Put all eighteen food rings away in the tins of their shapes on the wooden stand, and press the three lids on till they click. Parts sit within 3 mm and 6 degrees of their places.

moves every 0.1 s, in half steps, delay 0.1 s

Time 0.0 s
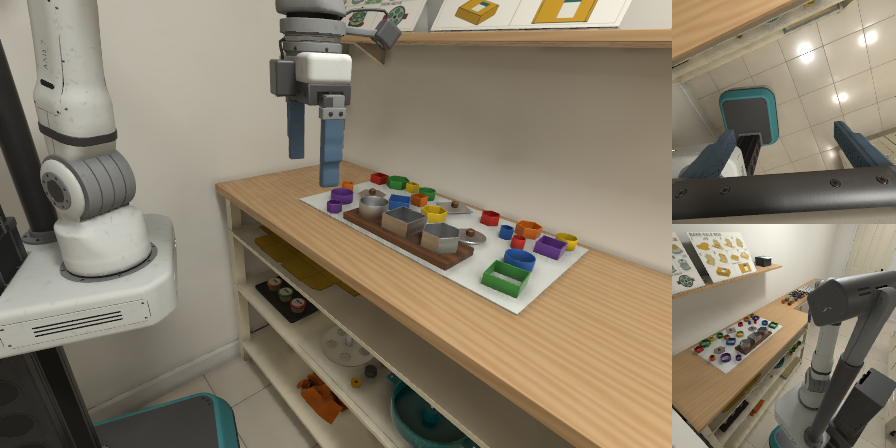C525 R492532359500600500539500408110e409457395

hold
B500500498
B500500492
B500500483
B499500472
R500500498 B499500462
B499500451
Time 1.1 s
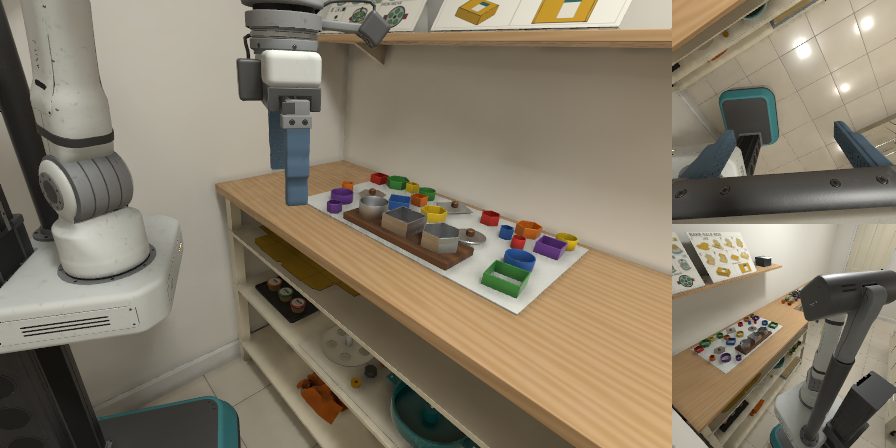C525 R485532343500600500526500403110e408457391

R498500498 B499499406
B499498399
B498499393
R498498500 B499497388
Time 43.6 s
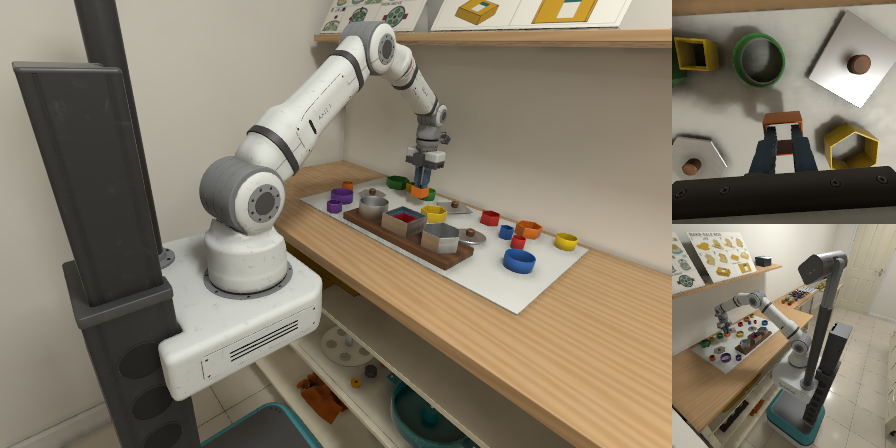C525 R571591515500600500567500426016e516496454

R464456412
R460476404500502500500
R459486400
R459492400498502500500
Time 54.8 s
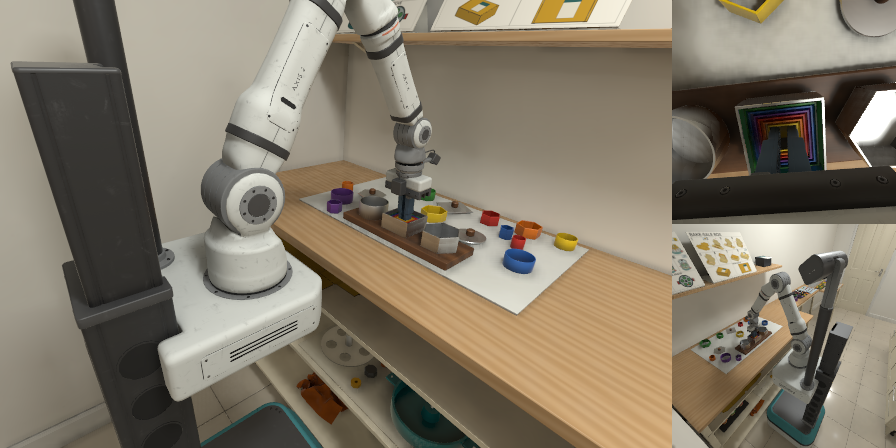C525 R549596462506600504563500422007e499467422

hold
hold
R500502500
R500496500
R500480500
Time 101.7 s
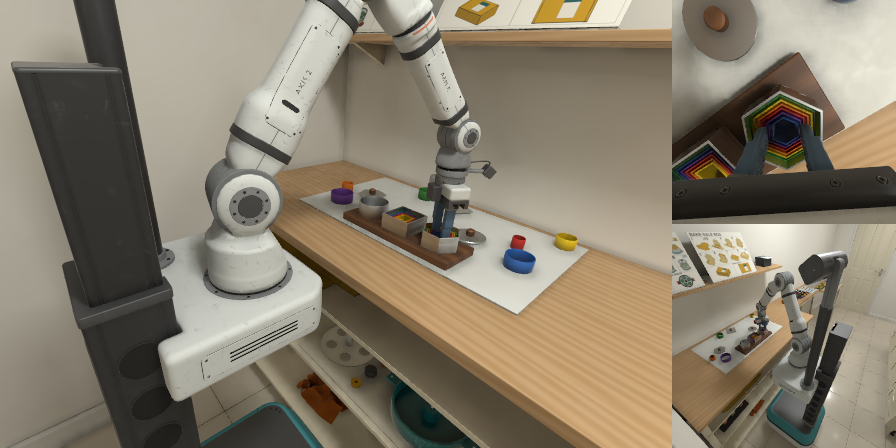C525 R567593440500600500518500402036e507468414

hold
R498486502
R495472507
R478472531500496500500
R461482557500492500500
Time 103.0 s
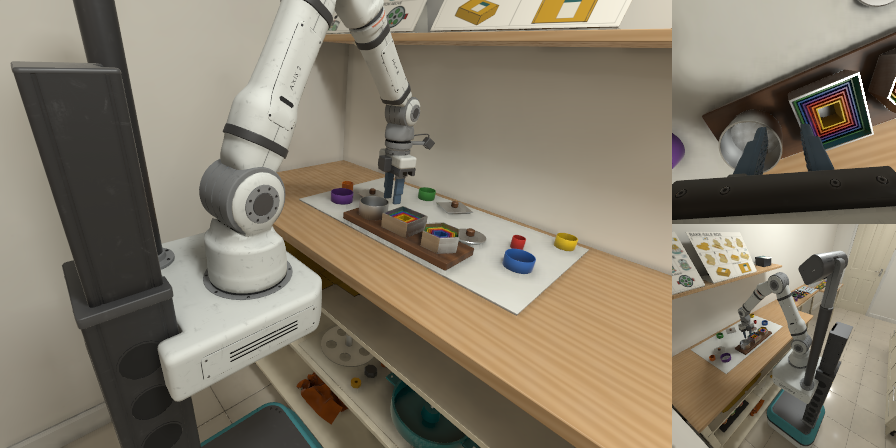C525 R540587477500600499540499408036e494466426

R438500586502482500500
R440500586500482502500
R440502588500482502500
R438506588502484500500
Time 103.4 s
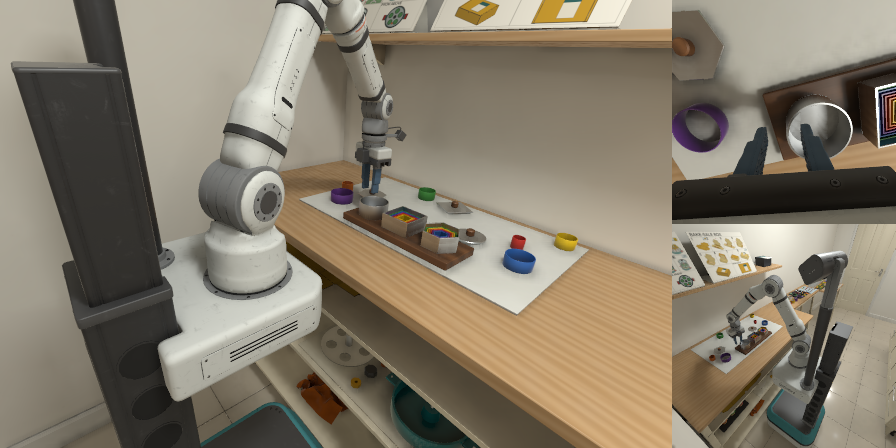C525 R527587496500600499552499414036e490468435

R438508586502484500500
R442514583500484502500
R451522571500488502500
R462528555502490500500
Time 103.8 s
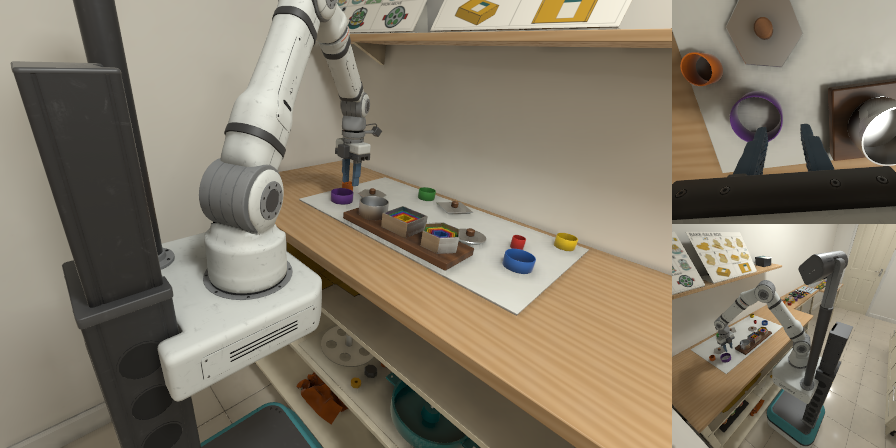C525 R515589513500600499561500421036e486473446

R477526529502494500500
R490524510
R498516502
hold
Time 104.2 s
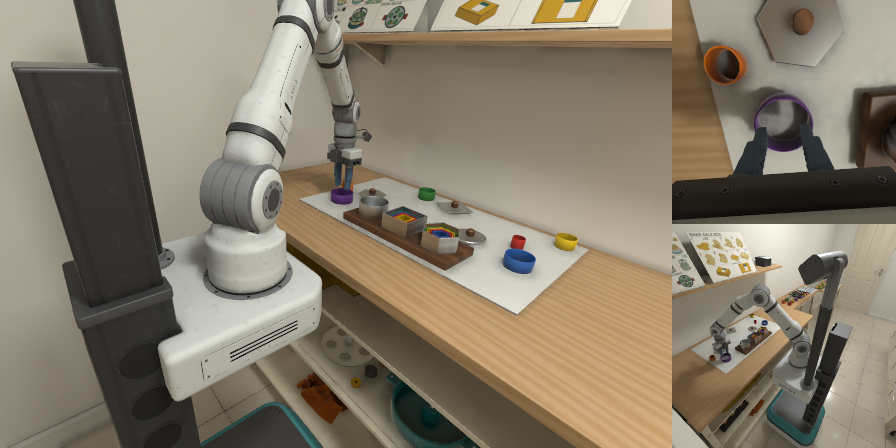C525 R510595521500600500564500423036e484478453

hold
hold
hold
R500506498500498500500
R500514498
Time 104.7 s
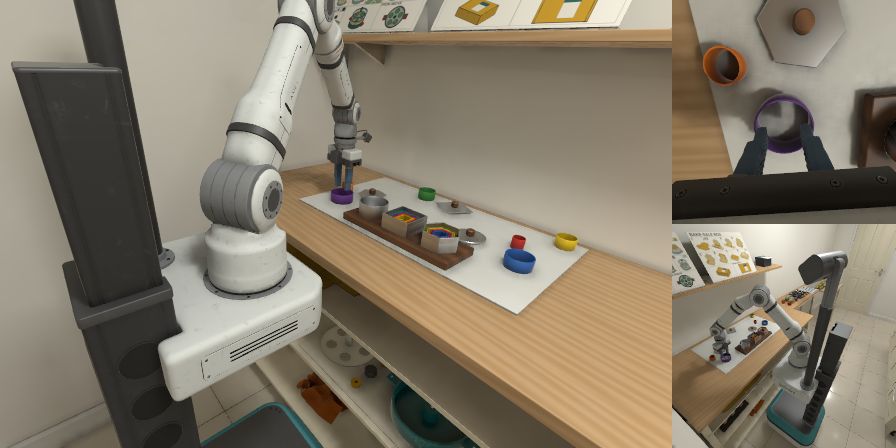C525 R510595521500600500564500423036e485478453

R500522500
R500526500
R500522500
R500514500500500500513
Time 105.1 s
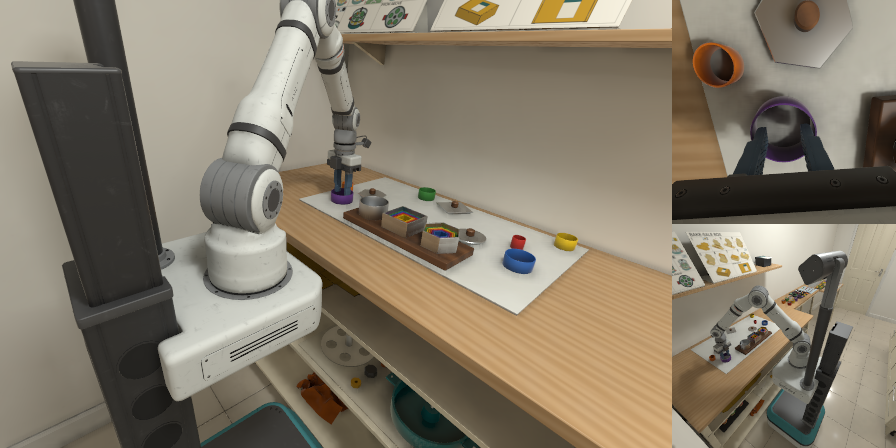C525 R510600521500600500565500424036e485480455

R500506500
R500504500
hold
hold
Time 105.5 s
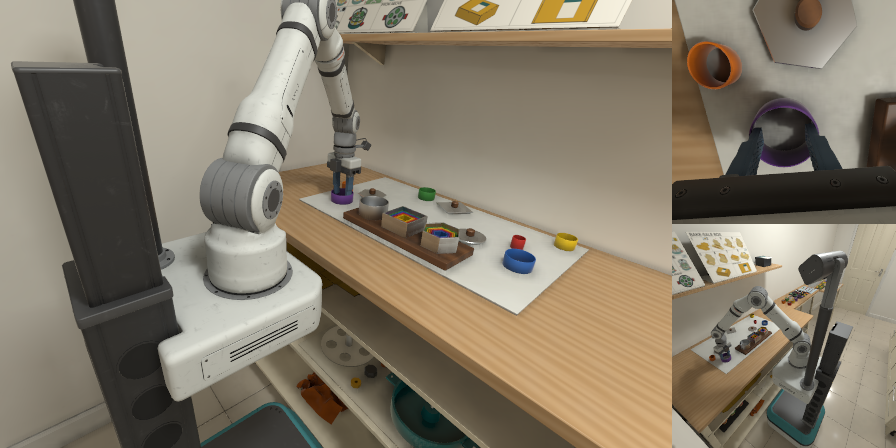C525 R510602521500600500565500424046e486481456

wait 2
R500480500
R502458498
R507432486
R516420470
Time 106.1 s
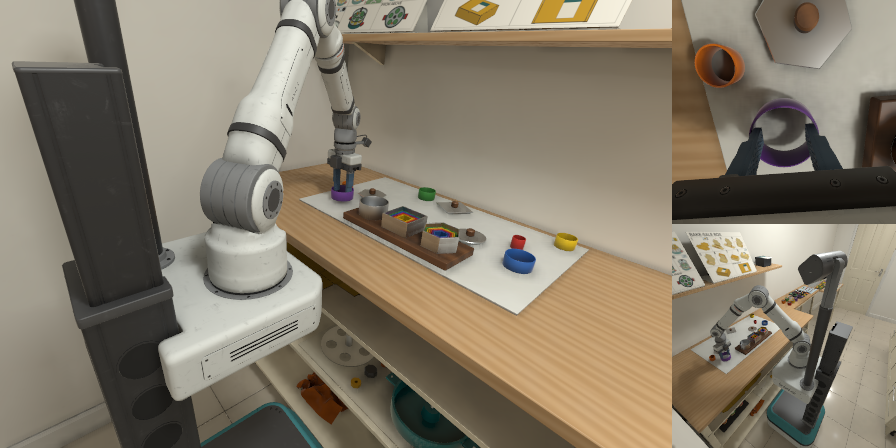C525 R510597521500600500565500424047e485479454

R530428447
R540448428
R547472419
R550488414
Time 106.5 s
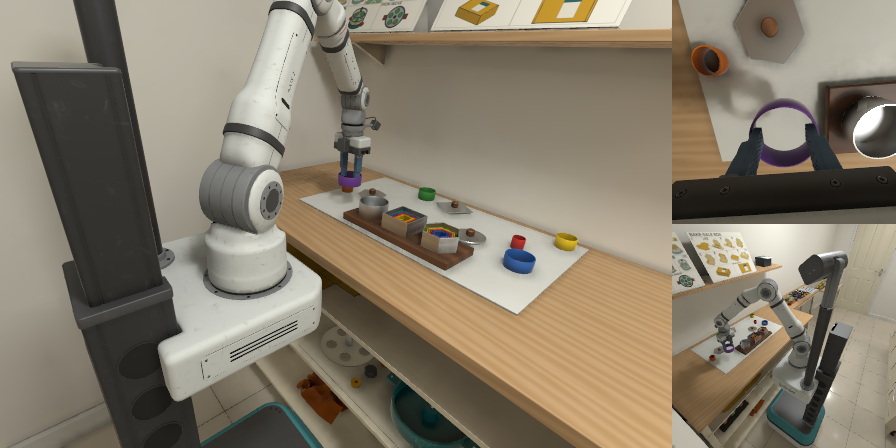C525 R516583510500600500565500424047e484470441

R549496412
R548500415
R540504428
R532506445
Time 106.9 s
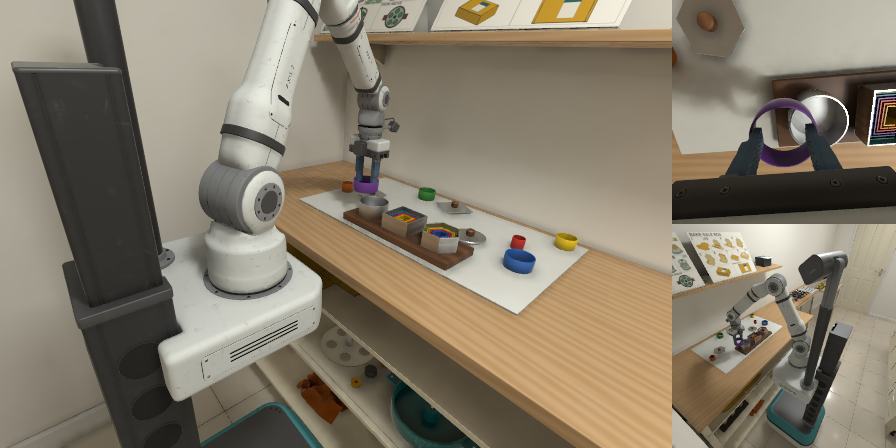C525 R526581491500600500565501424047e487465430

R518512468
R507516486
R504512497
hold
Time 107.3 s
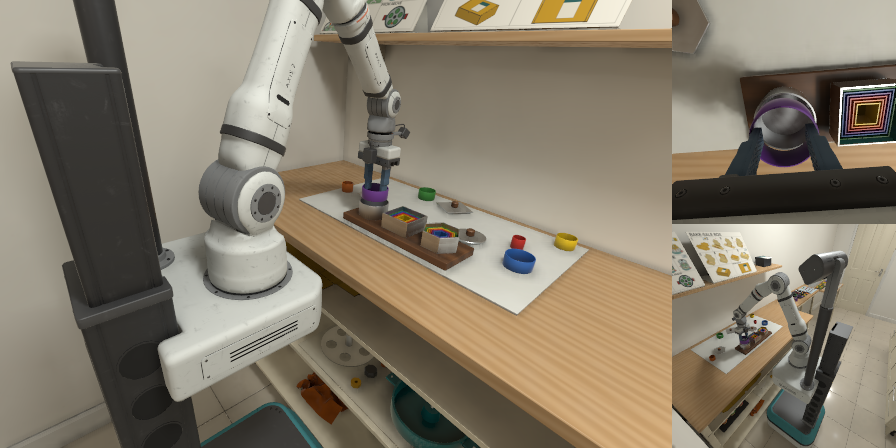C525 R531584483500600500565500424047e488465428

hold
hold
R498502498
R498506498
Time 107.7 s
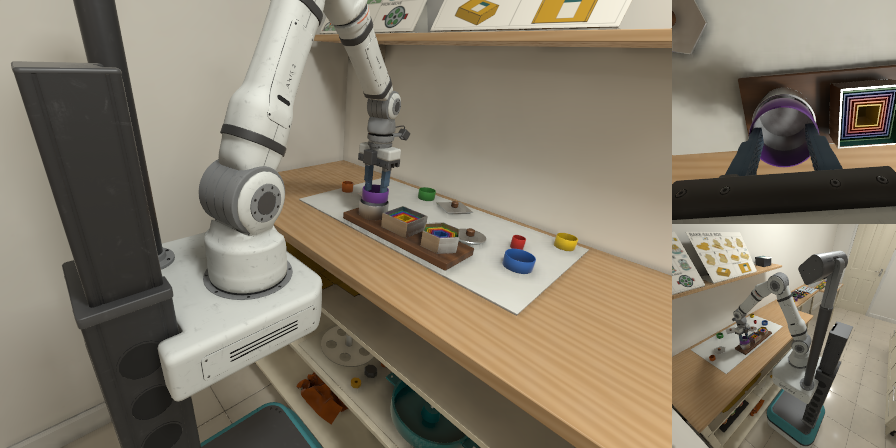C525 R531585483500600500565500424047e489465428

R498510498
R498516498
R500526500
R500534500
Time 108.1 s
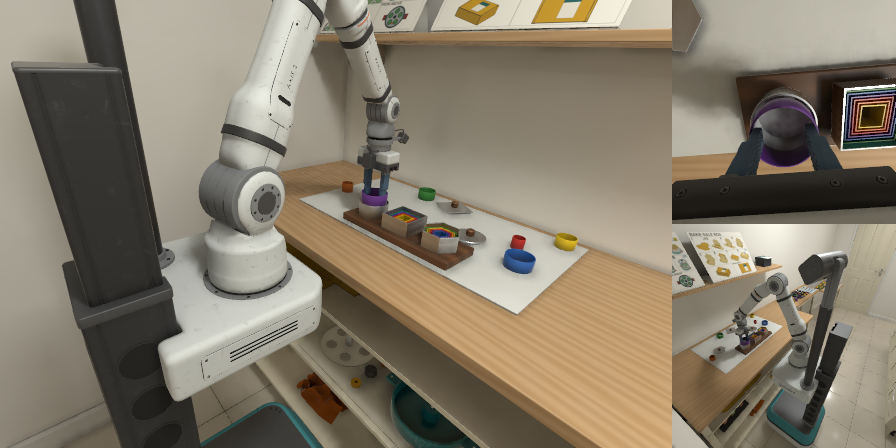C525 R531588483500600500565500424047e489465429

R500536500
R500534500
R500524500
R500514498
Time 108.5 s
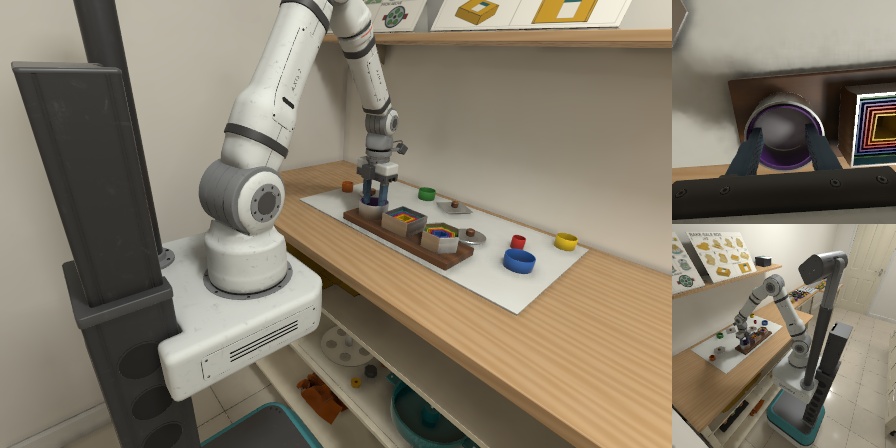C525 R531595483500600500565500424047e492468433

R500506498
hold
hold
R500502500500500500496
hold
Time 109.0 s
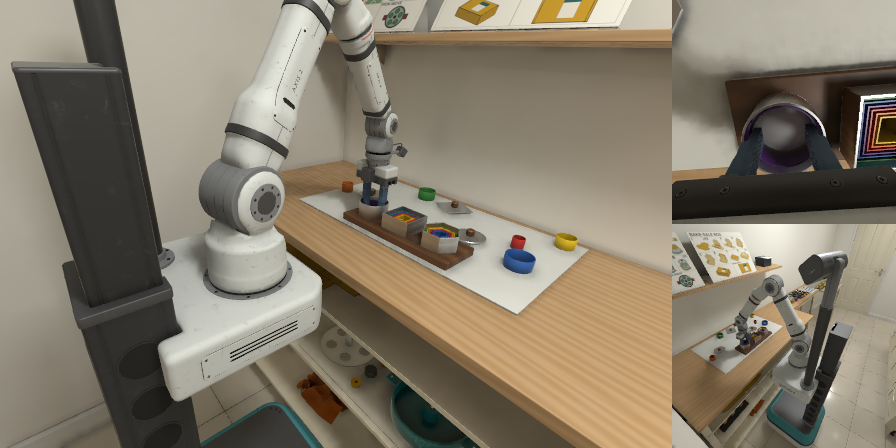C525 R531596483500600500565500424047e493469434

hold
hold
R498488500500500500485
R500468500
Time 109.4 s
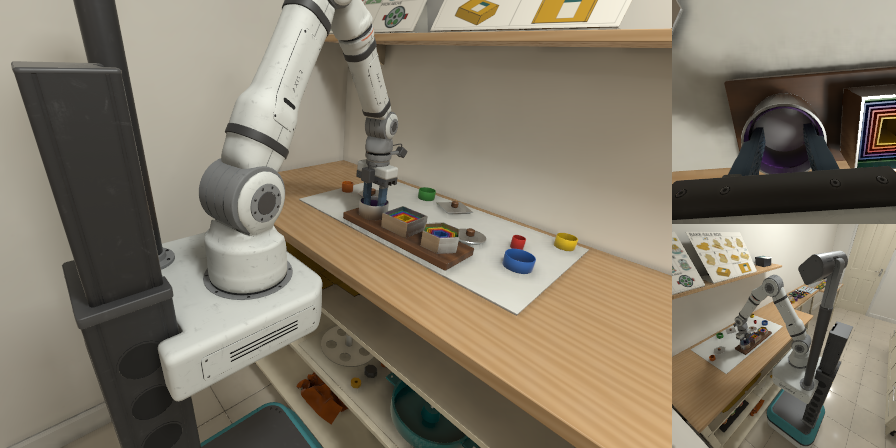C525 R531597483500600500565500424043e493469434

R513454491
R534452475
R559460459
R579472447
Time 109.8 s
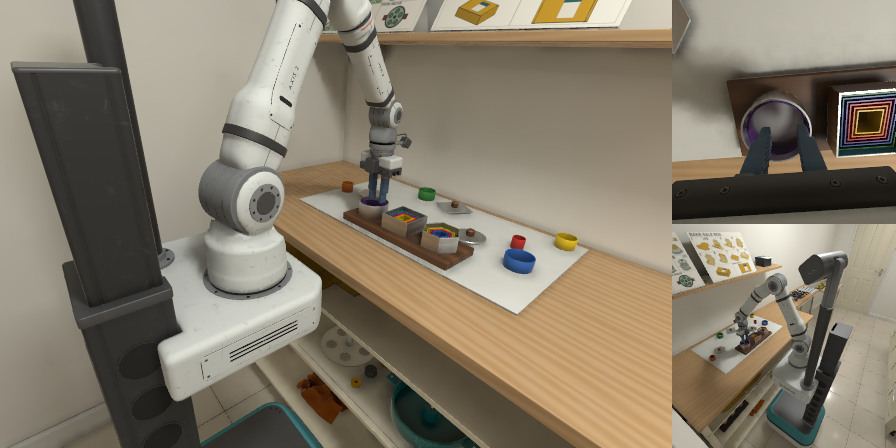C525 R534588480500600500565500424028e491466428

R588484439
R589490437
R589496437
R591498436
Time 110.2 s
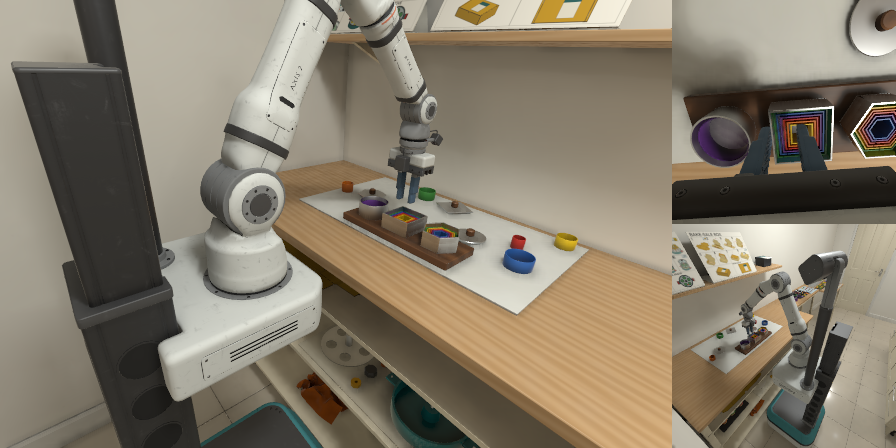C525 R552584468500600500565500424028e497466422

R591500436
R589500437
R589502437
R591502436
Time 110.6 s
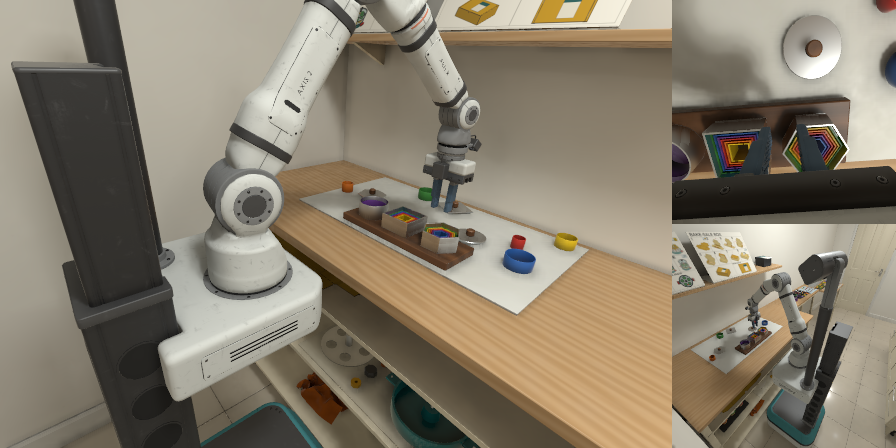C525 R570583456500600500565501424028e507469418

R591502436
R589504437
R587510437
R588518439
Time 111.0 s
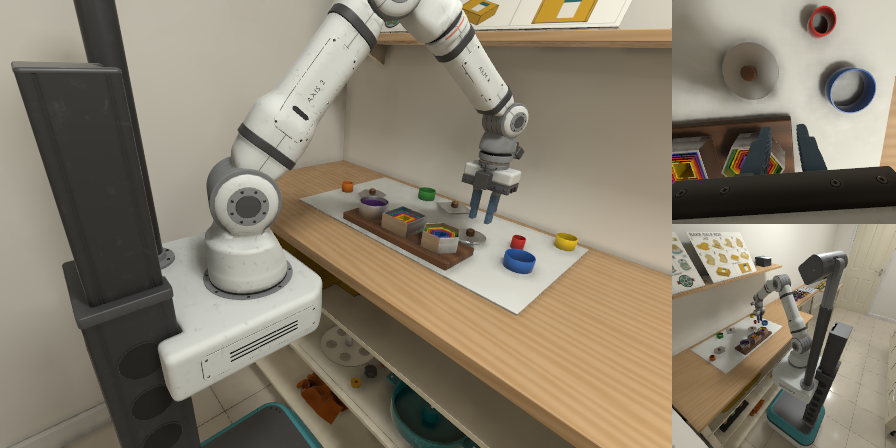C525 R592584440500600500565500424028e519475413

R579528445
R563538457
R539540472
R516534489
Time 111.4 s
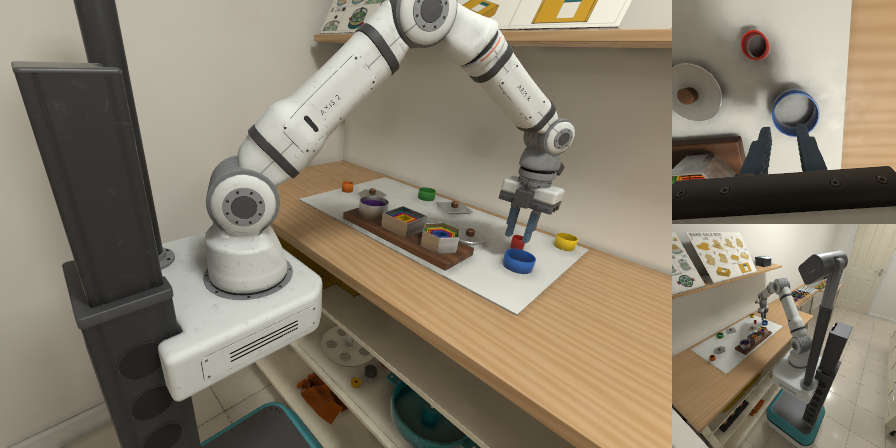C525 R609590428500600500565500424028e531485409

R504522497
hold
hold
hold
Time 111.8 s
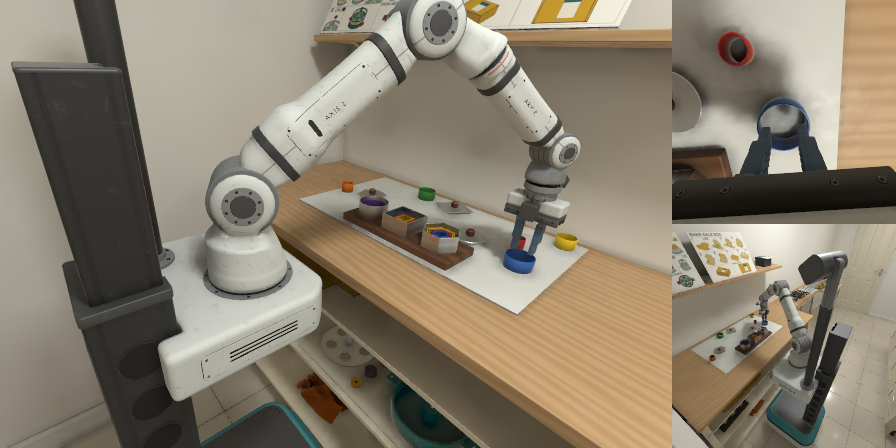C525 R611595426500600500565500424028e534488409

R498508500
R498516500
R498522500
R498524500
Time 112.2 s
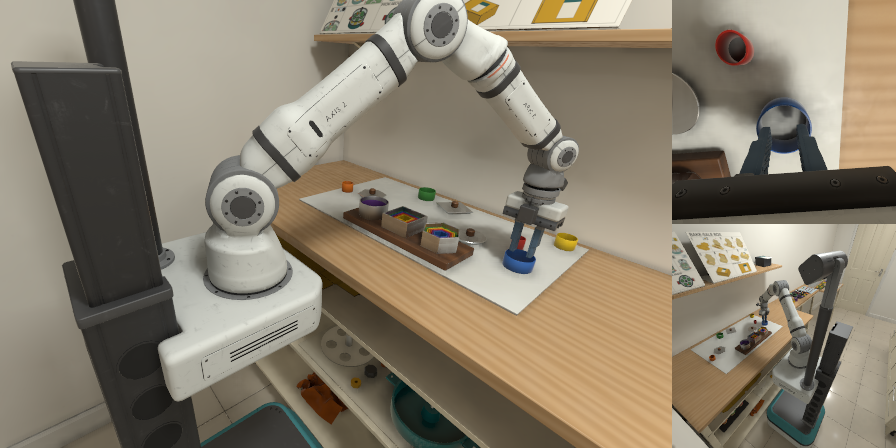C525 R611597427500600500565500424028e535488409

R500522500
R500514500500500500514
R500508500
hold
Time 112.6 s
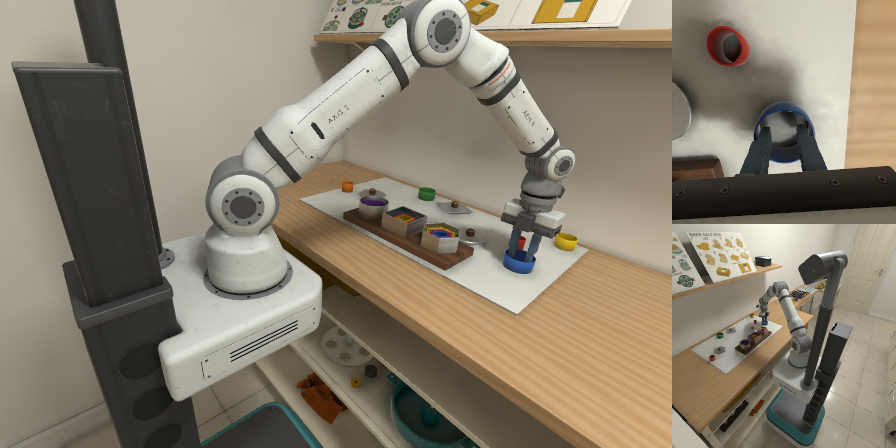C525 R611601427500600500565500424028e536490410

hold
hold
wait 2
R500478500
R495454503
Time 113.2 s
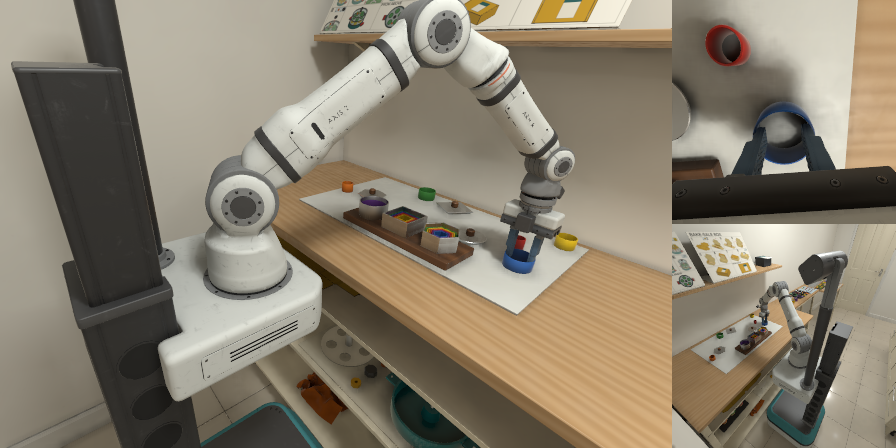C525 R611602427500600500565500424038e536490410

R477434515
R457426529
R438438545
R421458555
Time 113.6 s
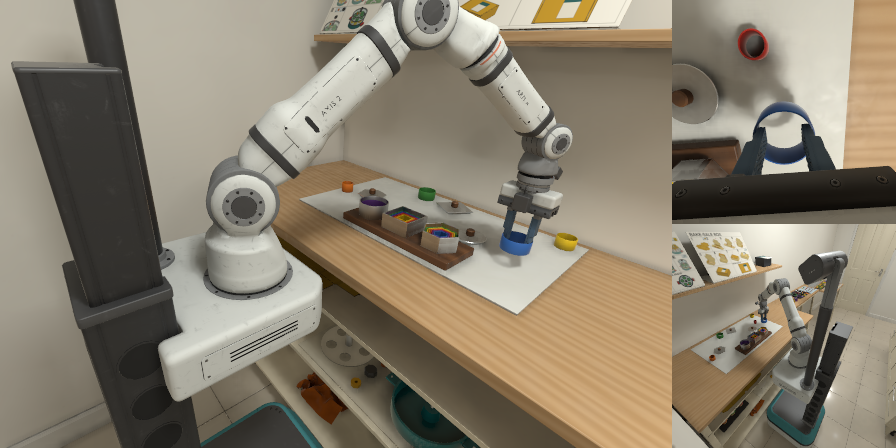C525 R607591429500600500565500424038e529483410

R414474560
R412484561
R412492561
R413496563
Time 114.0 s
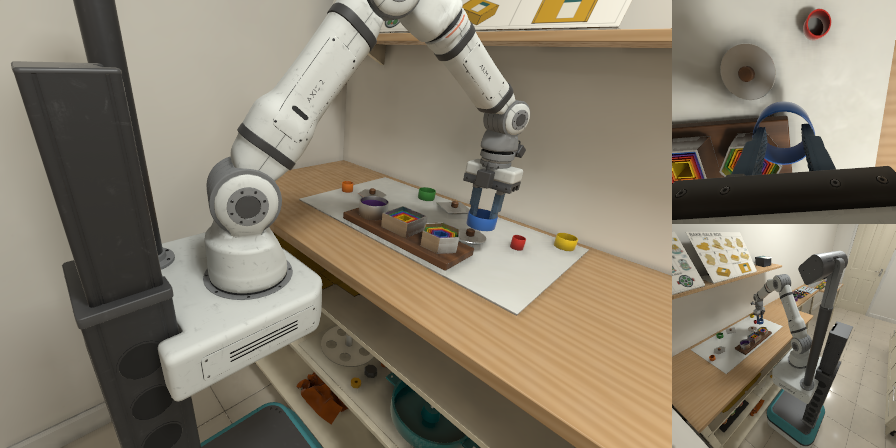C525 R588583443501600500565499424038e516473414

R413496563
R410498561
R410500561
R413500563
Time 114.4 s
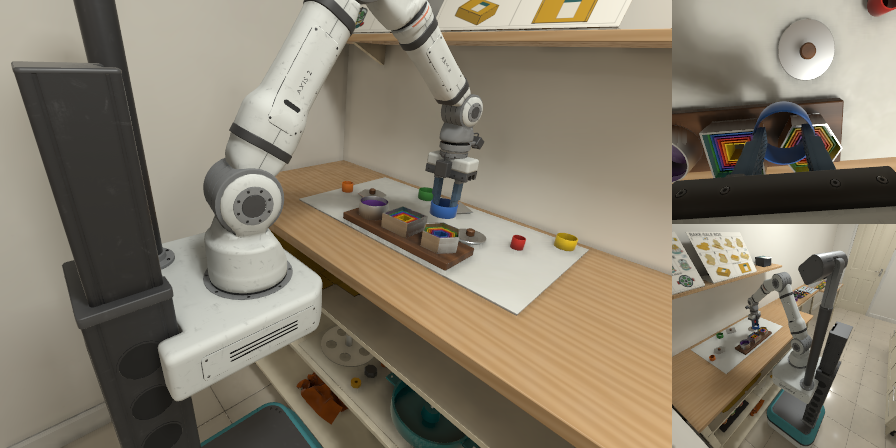C525 R569582456500600500565499424038e504468419

R413500563
R412500561
R412500561
R414502558
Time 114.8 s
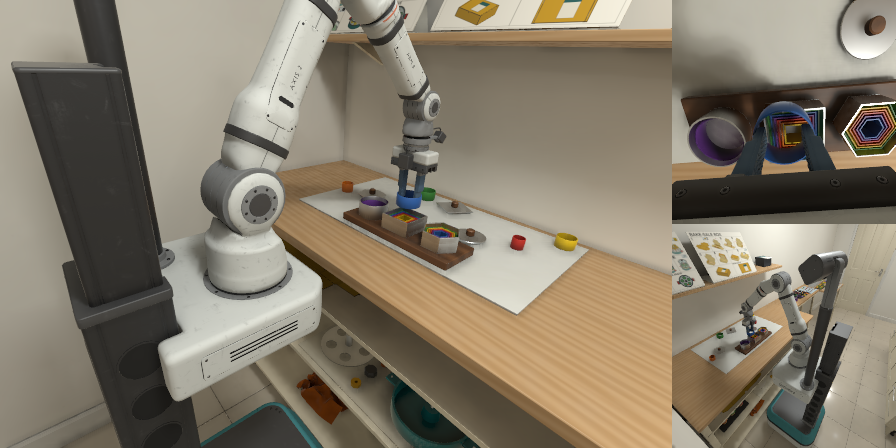C525 R552582468500600500565499424038e495465423

R427504552
R441504543
R464510526
R484516511
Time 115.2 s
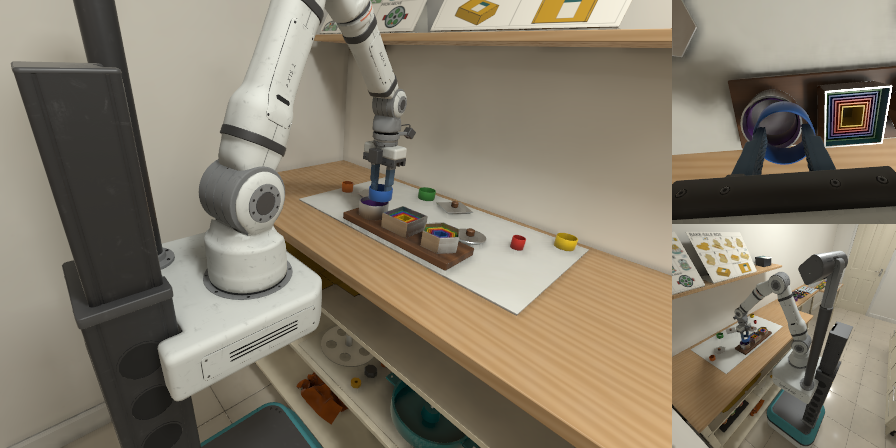C525 R533583481500600500565499424038e489464426

R495512503
hold
hold
hold
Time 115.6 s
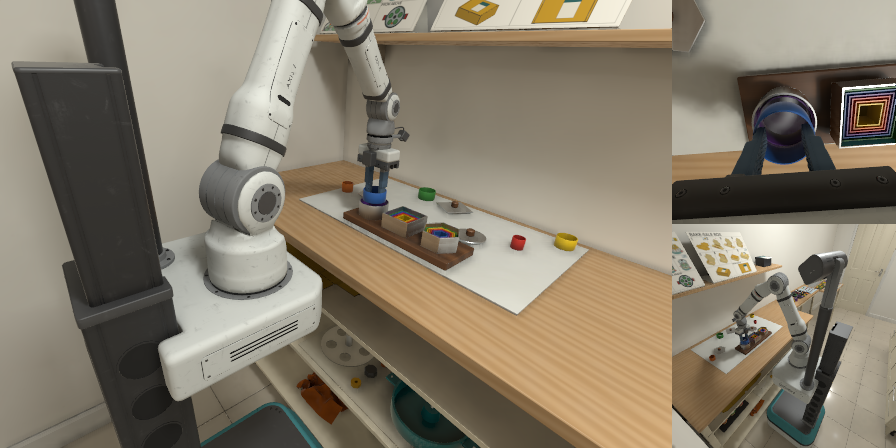C525 R531585483500600500565500424038e489465428

hold
hold
R500510500
R502520500
R502526500
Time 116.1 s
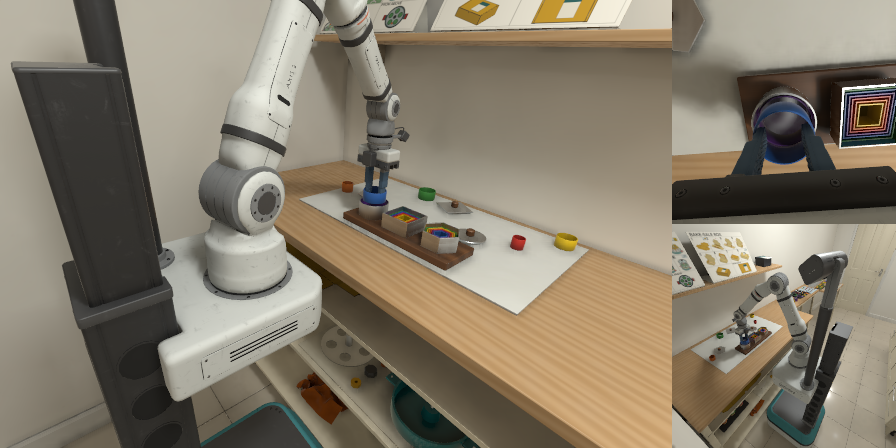C525 R531586483500600500565500424038e489465428

R500528500
R500532500
R500534500
R500526500
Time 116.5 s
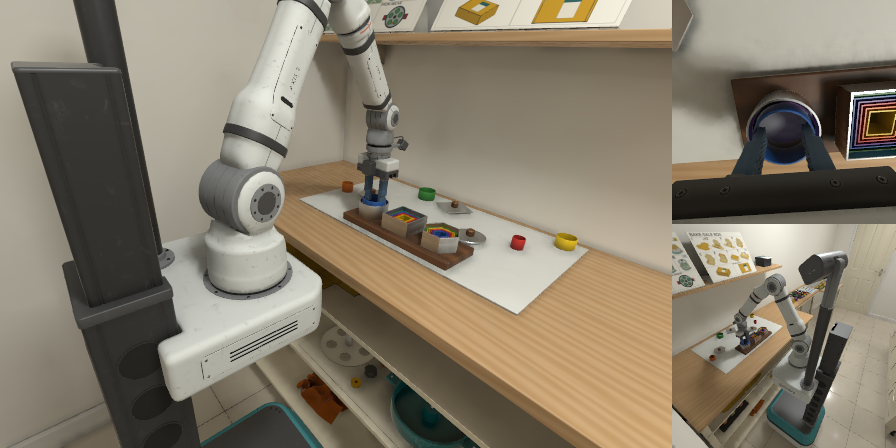C525 R531592483500600500565500424038e492468432

R500516500
R500506500
hold
hold
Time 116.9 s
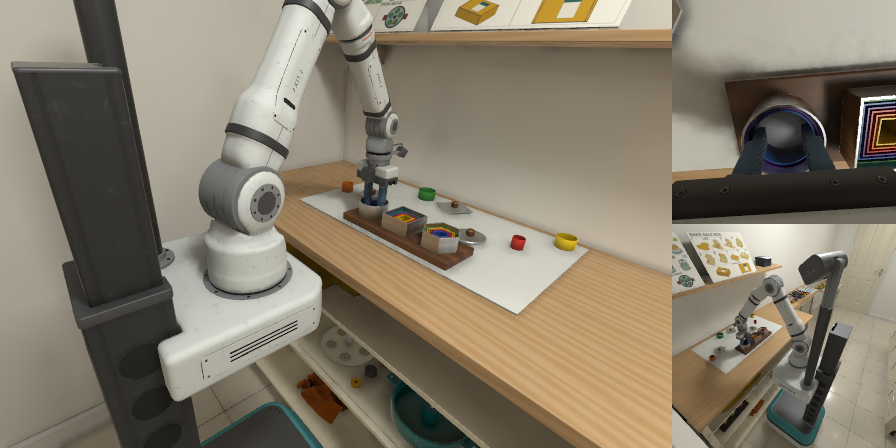C525 R531596483500600500565500424038e493469434

R500502500500500500496
hold
hold
hold
R500488498500500500485
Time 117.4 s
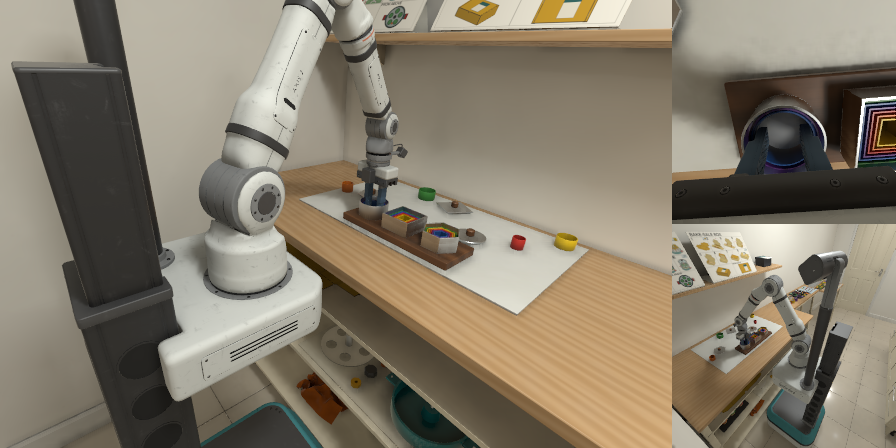C525 R531597483500600500565500424034e493469434

R500468498
R510454510
R528450529
R549460549
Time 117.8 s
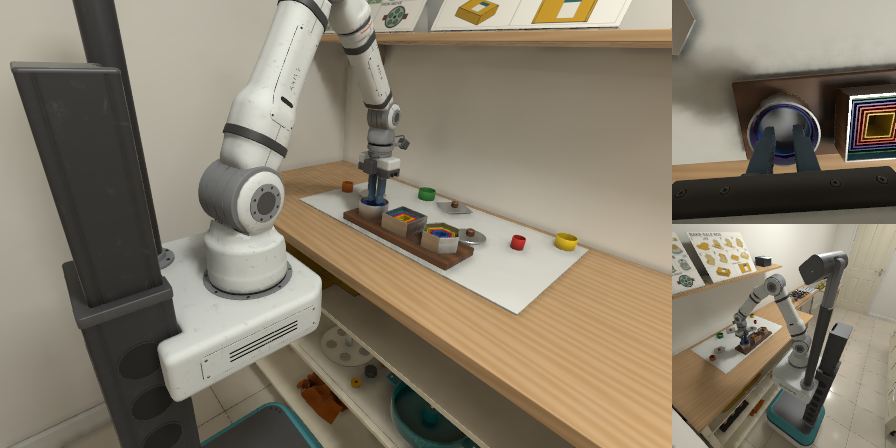C525 R533590484500600500565500424019e492467432

R564474564
R574484575
R579492576
R579496576
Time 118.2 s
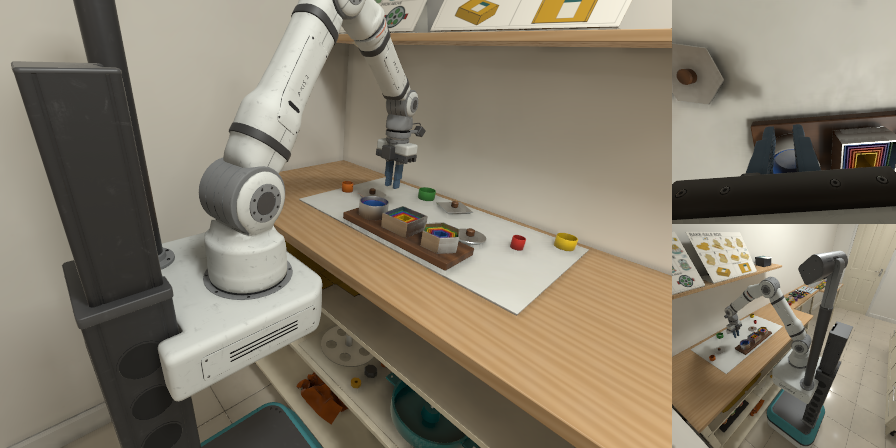C525 R547584499500600500565500424019e498473438

R579500576
R577502576
R577506576
R577510576
